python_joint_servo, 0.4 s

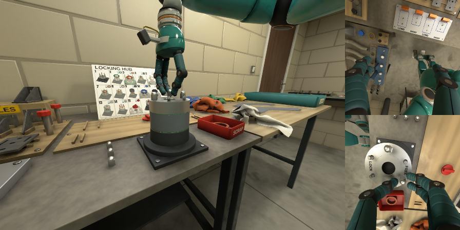R joints 98 84 -61 116 104 -95 56, 435 -269 1001, 0 0 -100, 100 0 0, 18, tips 0 -18 145, 12 16 146, -12 17 147. L joints 28 135 19 85 -44 114 -72, 339 403 1263, 0 0 -100, 0 -100 0, 126, tips 0 75 145, 12 -74 147, -12 -74 147. Torso joints 432. Base. Head -40 15. Camera 175 -60 1017, 74 -62 -26, -64 -77 0
right.servo_j([1.713, 1.465, -1.068, 2.017, 1.811, -1.665, 0.980])
right.gripper.move(0.018)
right.move_thumb(0.000, -0.018, 0.145)
right.move_index(0.012, 0.016, 0.146)
right.move_middle(-0.012, 0.017, 0.147)
left.servo_j([0.484, 2.358, 0.330, 1.478, -0.769, 1.987, -1.258])
left.gripper.move(0.126)
left.move_thumb(0.000, 0.075, 0.145)
left.move_index(0.012, -0.074, 0.147)
left.move_middle(-0.012, -0.074, 0.147)
torso.move(0.432)
base.move(0.000, 0.000, 0.000)
head.move(-0.698, 0.262)

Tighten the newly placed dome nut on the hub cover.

right.servo_j([1.679, 1.460, -1.022, 2.011, 1.804, -1.684, 0.039])
right.gripper.move(0.017)
right.move_index(0.012, 0.017, 0.146)
left.servo_j([0.487, 2.359, 0.331, 1.475, -0.768, 1.990, -1.258])
